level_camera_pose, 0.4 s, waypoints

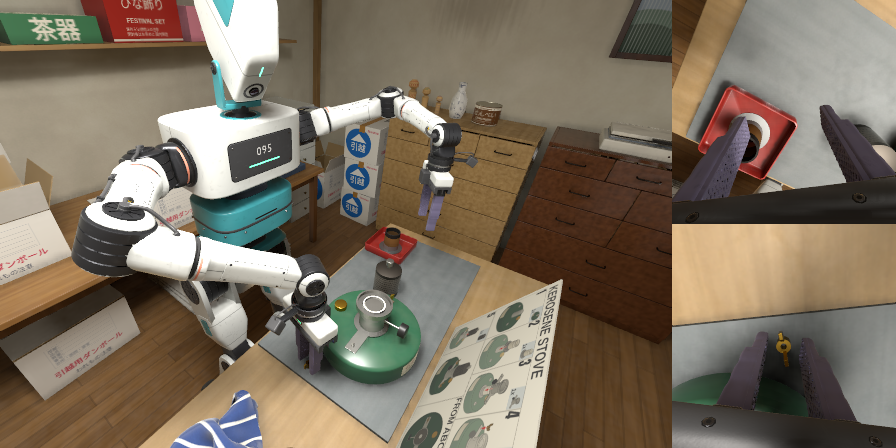R -31 654 439, 0 100 1, -64 -1 77, 34. L 301 500 826, 0 100 0, 4 0 -100, 75. Base. Camera 682, 3 54 84, 100 -5 0
R492664360500600501436499577034 L575625456500600500504500400075 B500500500

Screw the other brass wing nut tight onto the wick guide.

R492664360500600501436500577000
